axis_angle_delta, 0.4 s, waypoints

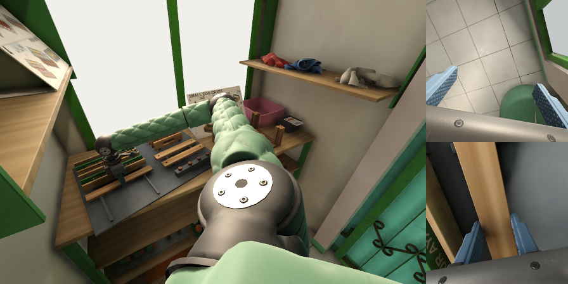R 681 -513 30, 0 -1 -100, -87 50 0, 39. L 457 466 51, 6 16 -98, 25 -96 -15, 110. Base. Head -72 34. Camera 86 -84 660, 26 -79 -56, -95 -31 1

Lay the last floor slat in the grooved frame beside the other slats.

right position: -0.1 -0.1 2.4; gripper: 0.0
left position: 0.0 0.0 0.0
base: 0.0 0.0 0.0
